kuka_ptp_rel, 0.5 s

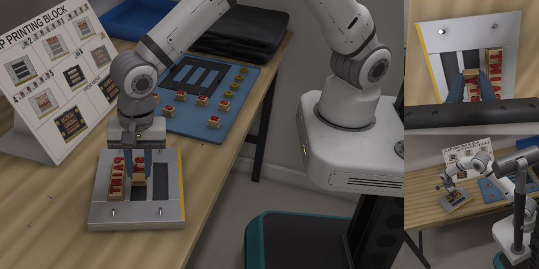R joints -34 39 90 0 52 115, 554 331 71, 0 0 -100, 99 15 0, 25. Torso joints 434. Camera 397 988 655, 4 -81 -59, -100 -8 5

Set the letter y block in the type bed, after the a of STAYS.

PTP_REL {A1 -0.41, A2 0.62, A3 -0.96, A4 0.05, A5 0.49, A6 0.18}
GRIP(19.0)
